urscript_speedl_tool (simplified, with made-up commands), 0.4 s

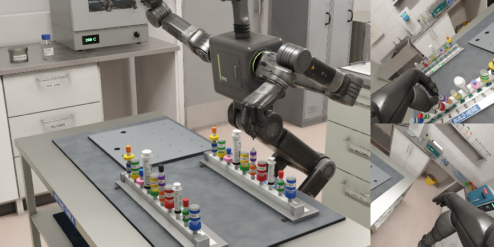R -270 260 2209, 0 100 0, -87 0 -50, 96, tips 15 -12 123, 21 106 124, 4 106 125, -13 107 122, -28 104 102. L 174 495 1329, -4 100 -1, 88 4 47, 4, tips 15 -34 124, 24 -53 125, 7 -54 125, -10 -43 56, -22 -42 51. Base. Camera 1534, -1 33 94, 100 2 0

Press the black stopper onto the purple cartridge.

right: speedl(in_tool([0.000, 0.000, 0.000, 0.00, 0.00, 0.00]), a=5)
right: rq_move(0)
right: set_thumb([0.000, 0.000, 0.000])
right: set_index([0.000, 0.000, 0.000])
right: set_middle([0.000, 0.000, 0.000])
right: set_ring([0.000, 0.000, 0.000])
right: set_little([0.000, 0.000, 0.000])
left: speedl(in_tool([-0.004, 0.000, 0.026, 0.01, -0.01, -0.04]), a=5)
left: rq_move(255)
left: set_thumb([-0.003, 0.015, 0.007])
left: set_index([0.003, -0.009, 0.002])
left: set_middle([0.000, -0.006, 0.003])
left: set_ring([0.000, 0.000, 0.000])
left: set_little([0.000, 0.000, 0.000])
set_base([0.000, 0.000, 0.000])
